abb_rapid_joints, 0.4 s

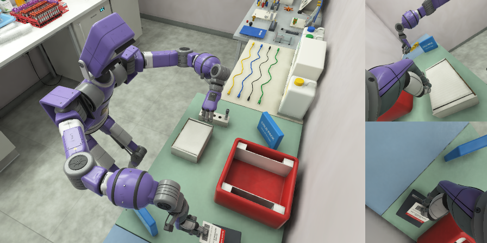R joints 129 44 -96 58 -87 68 5, 728 -344 143, 87 14 -47, -47 -8 -88, 0, tips 15 38 124, 23 50 125, 6 51 124, -10 42 56. L joints 109 48 -65 86 115 -76 -49, 542 140 138, 1 -14 -99, -9 99 -14, 0, tips 15 -42 124, 21 -51 126, 5 -51 125, -12 -51 122. Torso joints 375. Base. Camera 772 -593 993, -28 59 -76, 90 43 0
T_ROB_R: MoveAbsJ [128.6,43.9,-95.7,57.7,-87.1,68.4,4.9], vmax, fine, tool0;
T_ROB_R: g_MoveTo 0.0;
T_ROB_R: Set_thumb [15.3,38.5,123.6];
T_ROB_R: Set_index [23.3,49.7,125.1];
T_ROB_R: Set_middle [6.3,50.6,123.9];
T_ROB_R: Set_ring [-10.2,42.1,56.1];
T_ROB_L: MoveAbsJ [108.7,48.2,-64.8,86.3,114.7,-75.9,-49.2], vmax, fine, tool0;
T_ROB_L: g_MoveTo 0.0;
T_ROB_L: Set_thumb [14.7,-41.7,123.9];
T_ROB_L: Set_index [21.5,-51.3,125.9];
T_ROB_L: Set_middle [4.6,-50.7,124.6];
T_ROB_L: Set_ring [-12.4,-50.6,121.5];
Set_torso [375.5];
Set_base [0.0,0.0,0.0];

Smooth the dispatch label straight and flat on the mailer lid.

T_ROB_R: MoveAbsJ [133.0,46.2,-97.0,72.7,-90.0,71.5,19.1], vmax, fine, tool0;
T_ROB_R: Set_thumb [16.5,47.9,120.3];
T_ROB_R: Set_index [22.2,45.8,123.4];
T_ROB_R: Set_middle [6.0,48.3,122.5];
T_ROB_R: Set_ring [-10.2,41.7,56.9];
T_ROB_L: MoveAbsJ [108.7,48.2,-64.8,86.2,114.7,-75.9,-49.3], vmax, fine, tool0;
T_ROB_L: Set_thumb [15.4,-45.4,122.7];
T_ROB_L: Set_index [20.6,-47.7,124.7];
T_ROB_L: Set_middle [3.8,-49.8,124.6];
